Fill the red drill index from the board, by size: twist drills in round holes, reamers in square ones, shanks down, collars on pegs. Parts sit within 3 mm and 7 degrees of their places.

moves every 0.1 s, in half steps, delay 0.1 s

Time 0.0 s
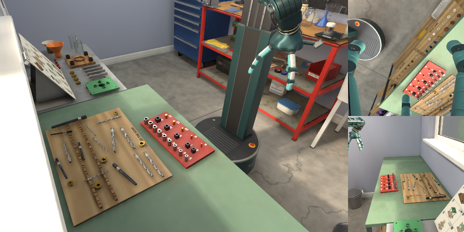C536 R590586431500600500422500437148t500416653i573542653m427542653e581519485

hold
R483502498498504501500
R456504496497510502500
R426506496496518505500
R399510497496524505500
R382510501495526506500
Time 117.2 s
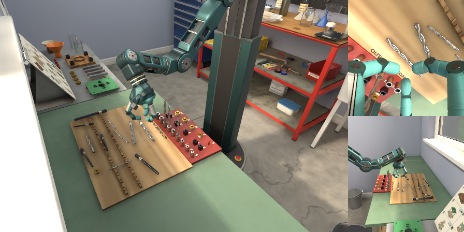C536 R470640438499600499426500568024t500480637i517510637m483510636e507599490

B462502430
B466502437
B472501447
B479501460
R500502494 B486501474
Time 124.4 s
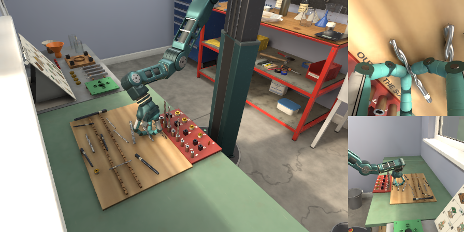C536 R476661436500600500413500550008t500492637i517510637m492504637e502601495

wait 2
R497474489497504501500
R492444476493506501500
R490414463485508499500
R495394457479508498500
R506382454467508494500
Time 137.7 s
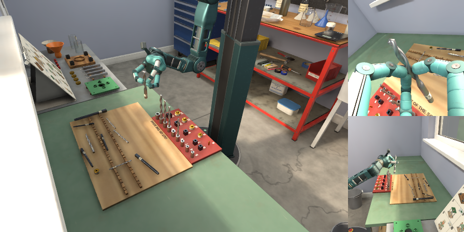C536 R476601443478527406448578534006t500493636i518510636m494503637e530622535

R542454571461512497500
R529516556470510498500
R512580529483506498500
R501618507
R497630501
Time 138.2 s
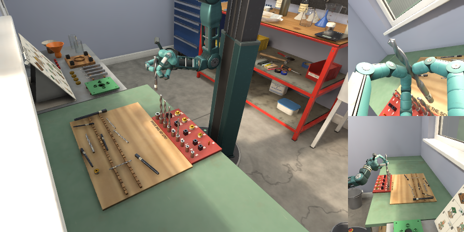C536 R484601457470502405452586517006t500493636i518510636m494503637e550622546

R501618503498500499500
R504594505498502499500
R506568505
R504538505500502500500
hold
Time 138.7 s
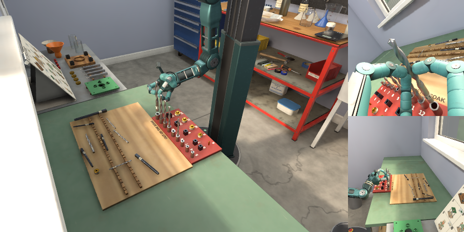C536 R485627458469500405453587516006t500493636i518510636m494503637e550622546

R500502500
hold
hold
R502504501
R502508501
R500510500
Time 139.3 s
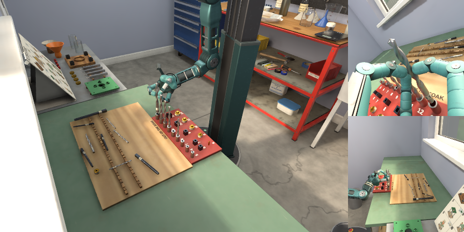C536 R485628459468500405453587516006t500493636i518510636m494503637e550622546

R500510500
R500510500
R500510500
R500508500
hold
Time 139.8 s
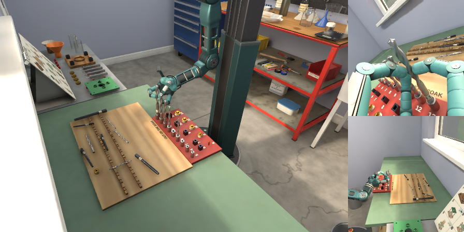C536 R485631459468500405453587516006t500493636i518510636m494503637e549622545

hold
R500510500
R500520500
R500524500
R500522500
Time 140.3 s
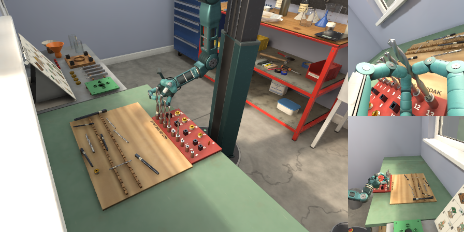C536 R485633459468500405453587516006t500493636i518510636m494503637e548622545

R500516500
R500510500
hold
R500502500
hold
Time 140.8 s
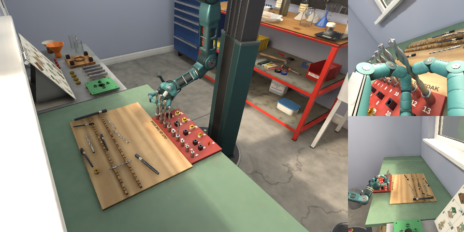C536 R485637459468500405453587516006t500493636i518510636m494503637e546622544

hold
Rt500509491i482490487m515491484
Rt500500496i489494493m504497492
R500502500498500499500t500489500i498499499m492505498
Rt500485502i501501500m487508500
Rt500485503i502501501m486508501
Rt500493501
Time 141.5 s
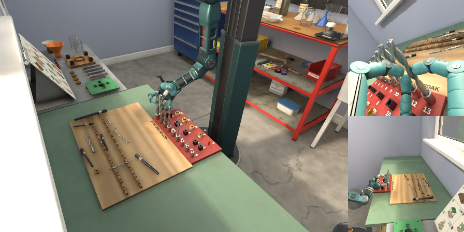C536 R485637459468499405453587515016t500484635i517510636m488507635e546622544

Rt500499500m497502501
hold
R500498500
Rm501499500
hold
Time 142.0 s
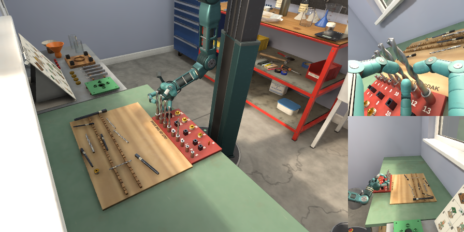C536 R485637459468499405453587515028t500478637i519511636m480511637e546622544

hold
R500494530
R502486562
R504478592
R502472609501500503500
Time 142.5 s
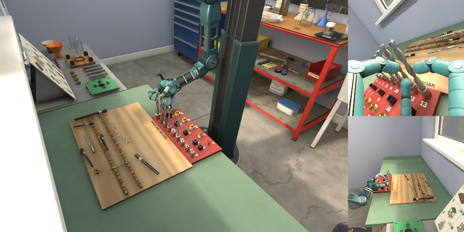C536 R485636465468499405453587515028t500478637i519511636m481511637e550622544

R491478608506502510500
R474492588515504524500
R443514531531504552500
R416528474545504582500
R413526441546498598500
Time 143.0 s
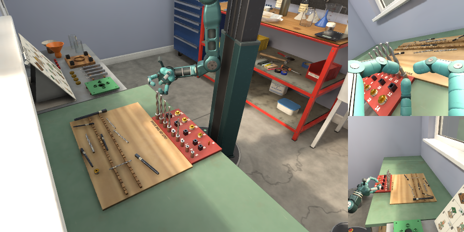C536 R479633487466504406437573526028t500478637i519511636m481511637e550622538

R425516432540490605500
R442502422532482607500
R454494415526474606500
R469490412520468603500
R484488410516462603500
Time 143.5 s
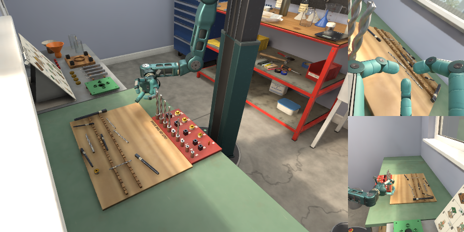C536 R461636468471503404406482528028t500478637i519511636m481511637e526622538

R497488410512456601500
R508488412512450599500
R517490416511444596500
R521494421509442595500
R523498426508438592500
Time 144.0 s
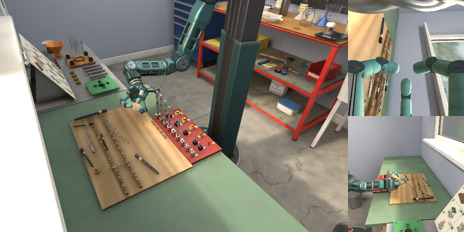C536 R462634444512504401456411491028t500478637i519511636m481511637e508616526

R525502432510434589500
R524504438511432587500
R520506445512430585500
R512506452515428584500
R504504454517426584500
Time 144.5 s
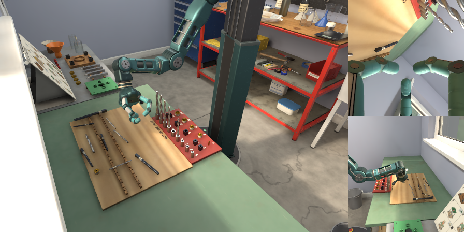C536 R469635427552539424544412484028t500478637i519511636m481511637e499606509

R495502459521428581500
R489500460524428580500
R479496462528428580500
R474494464529430578500
R473508465529434574500
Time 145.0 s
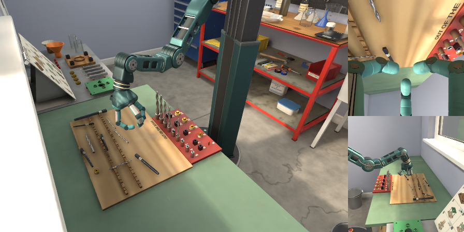C536 R467637417540587472591466522028t500478637i519511636m481511637e499594489

R476528472528444562500
R486544484519464542500
R496550495508482520500
R500536504
hold
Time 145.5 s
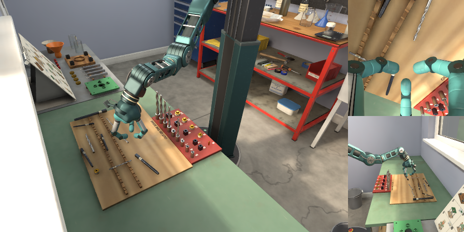C536 R461645412501600501582499557028t500478637i519511636m481511637e506590480

hold
R500502500
R500502500500500500500
B500500501
B504500511
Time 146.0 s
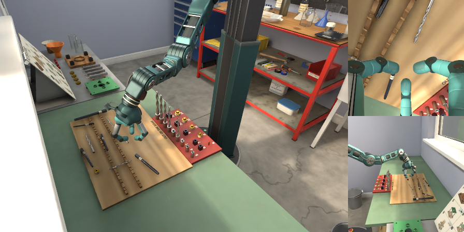C536 R461646412500600500582500558028t500478637i519511636m481511637e507590480

B511500529
R501500498 B518501548
B521501560
R500502496 B521501560
R501500498 B517501550
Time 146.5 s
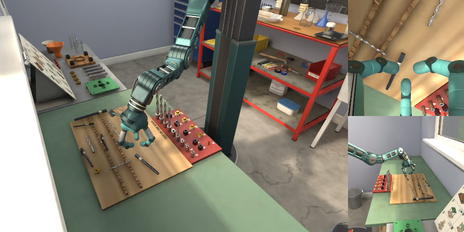C536 R469646401500600500575500566028t500478637i519511636m481511637e508591474

B509501531
hold
R499496504
hold
hold
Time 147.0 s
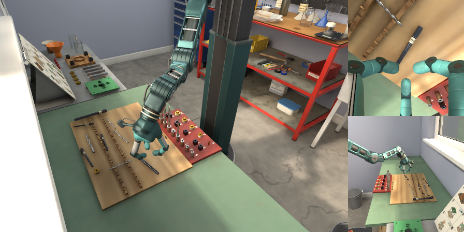C536 R480646392500600500569500573028t500478637i519511636m481511637e510590468

hold
hold
hold
R502502501 B500500500
R499522502
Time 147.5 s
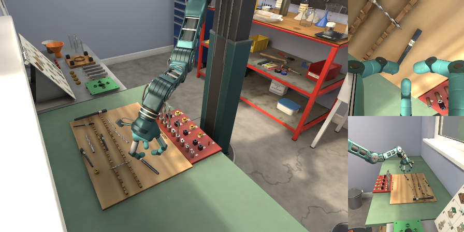C536 R479646392500600500569500572028t500478637i519511636m481511637e510590468

R494542501500502500500
R494548501
R497544500
R500536500
R500528500
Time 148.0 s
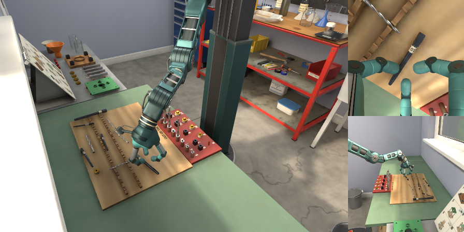C536 R478656393500600501570499572028t500478637i519511636m481511637e509590468

R500522500
R500516500
hold
hold
hold
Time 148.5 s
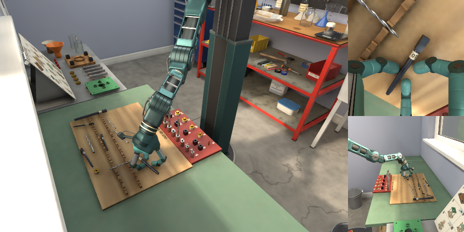C536 R478661393500600500570500572028t500478637i519511636m481511637e509588467

Rt500505500i496498500m504497500
hold
Rt500505500i496498500m505497500
Rt500504500i496497500m505497500
Rt500504500i496498500m505497500
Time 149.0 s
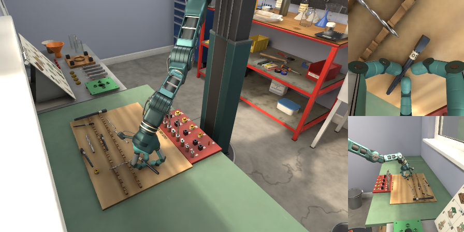C536 R478661393500600500570500572018t500484637i516509636m486508637e509588467

Rt500504500i496497500m505497500
Rt500499499i496497500m505497499
Ri495497500m506497499
Ri495497499m506497499
Ri495497499m505497499
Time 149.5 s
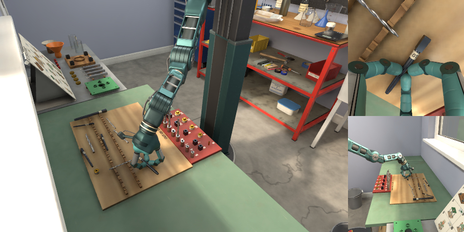C536 R478661393500600500570500572010t500483637i510506637m491505637e509588467

Ri495497499m505497499
Ri499499499m502499499
Rt500505498i496497496m505497496
Rm505497495
Ri495497496m506497495
Rt500506497i494497496m506496495
Ri494496495m507496494
Rt500507497i493496495m508496494
Rt500507496i492496494m508495493
R500484500
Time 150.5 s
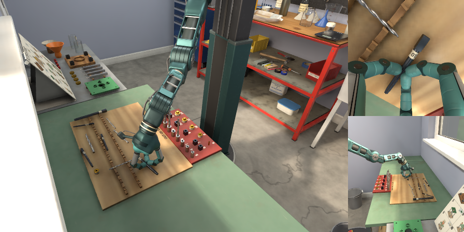C536 R478661393500600500570500572006t500483637i507504637m494504637e509588467

R500456500t500508495i491495493m510494492
R483444515500508500500
R456454545500520500500t500510495i490494492m511494491
R431476573502530501500
R419496594503538500500t500511493i489494490m512493489
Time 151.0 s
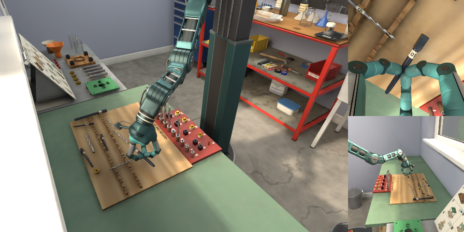C536 R474651396500600500574500567005t500483637i507504637m494504637e508593471

R418506608503544500500
R424508616503544500500t500512493i488493489m513492488
R433508621502546501500
R442506626502548501500t500513492i487492488m514492487
R453506629500548500500i486492487m515492486
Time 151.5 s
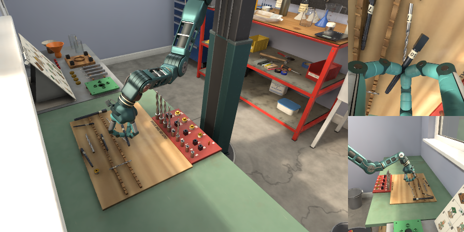C536 R453652425500600501594499534005t500483637i506504637m494503637e503604487

R461504631500548500500
R471506628500548500500t500514491i485492486m516491485
R481506619502546501500
R491510598502538501500t500515490i484491484m517490483
R496514572500528500500
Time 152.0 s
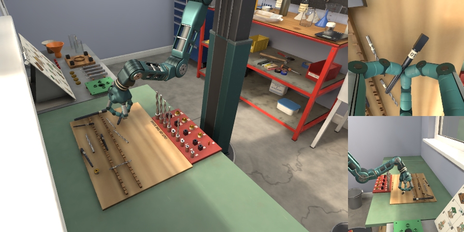C536 R444654459500600500600500490004t500483637i506504637m494503637e504614504

R499512543500516500500t500516489i483490483m518490482
R501506518
hold
hold
R500512497503500500500
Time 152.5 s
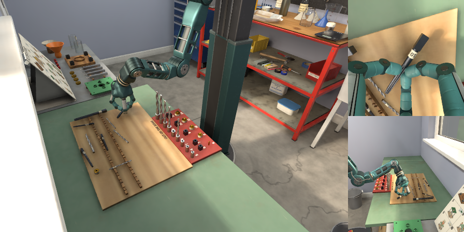C536 R444656469500600499597500477004t500483637i506504637m494503637e506616510

R500522497
R500522500
R500518500
hold
hold
